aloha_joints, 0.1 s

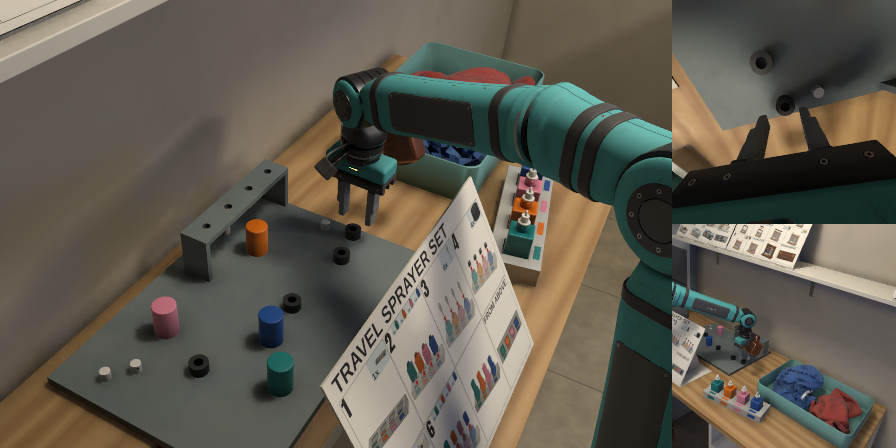R joints 17 4 107 0 69 64, 654 -180 68, 0 -1 -100, 99 17 0, 42. Base. Camera 78 595 824, 49 -61 -63, -75 -66 5
[0.291, 0.073, 1.867, -0.008, 1.196, 1.113, 0.38, 0.000, 0.000, 0.000]

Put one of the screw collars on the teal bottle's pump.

[0.285, 0.075, 1.868, 0.001, 1.194, 1.113, 0.38, 0.000, 0.000, 0.000]
